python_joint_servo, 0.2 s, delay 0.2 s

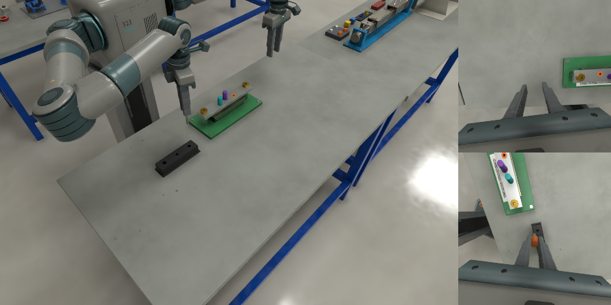R joints 96 35 -79 127 -77 99 30, 454 -129 193, 0 -1 -100, 89 -46 0, 17. L joints 102 71 -90 125 -81 97 -126, 462 381 168, 0 1 -100, -2 -100 -1, 40. Torso joints 653. Base. Camera 1040 -630 843, -41 51 -75, 78 63 0
right.servo_j([1.683, 0.618, -1.377, 2.213, -1.345, 1.727, 0.524])
right.gripper.move(0.017)
left.servo_j([1.775, 1.232, -1.572, 2.180, -1.410, 1.694, -2.203])
left.gripper.move(0.040)
torso.move(0.653)
base.move(0.000, 0.000, 0.000)

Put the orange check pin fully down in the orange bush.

right.servo_j([1.715, 0.300, -1.406, 2.064, -1.355, 1.688, 0.691])
right.gripper.move(0.009)
left.servo_j([1.775, 1.233, -1.571, 2.181, -1.409, 1.693, -2.203])
